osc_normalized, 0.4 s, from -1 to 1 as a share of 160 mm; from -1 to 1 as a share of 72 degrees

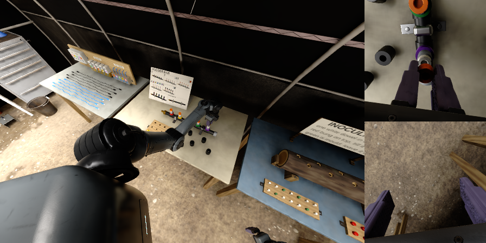R 468 -163 925, 0 0 -100, 0 100 0, 94. L 527 510 956, -1 0 -100, 86 51 0, 21. Base. Head 73 55. Camera 181 69 1719, 16 55 -82, 96 -29 0

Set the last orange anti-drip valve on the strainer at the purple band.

[0.000, 0.000, 0.000, 0.000, 0.000, 0.000, -1.00, -0.002, -0.006, -0.087, 0.000, 0.000, 0.000, 0.99, 0.000, 0.000, 0.000, 0.000, 0.000]
